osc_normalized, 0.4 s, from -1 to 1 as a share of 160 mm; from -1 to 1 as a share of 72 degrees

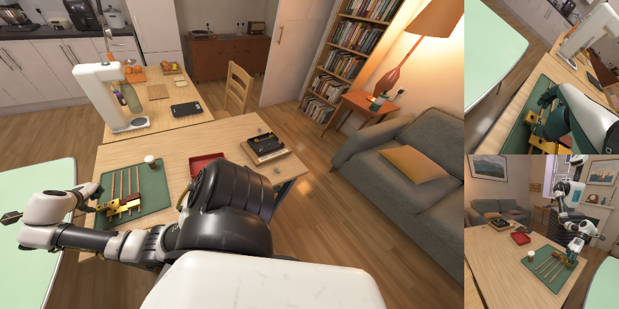R 555 -291 830, 1 -2 -100, 49 -87 2, 38, tips 15 20 125, 23 73 125, 6 73 125, -10 40 66, -21 39 60. Base. Head -85 48. Camera 22 -81 1430, 3 -67 -74, -99 -10 5

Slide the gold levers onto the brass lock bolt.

[0.006, -0.003, 0.002, 0.003, -0.001, -0.005, 0.21, 0.000, 0.000, 0.000, 0.000, 0.000, 0.000, 0.000, 0.000, 0.000, 0.000, 0.000, 0.000, 0.000, 0.000, 0.000, 0.000, 0.000, 0.000, 0.000, 0.000]
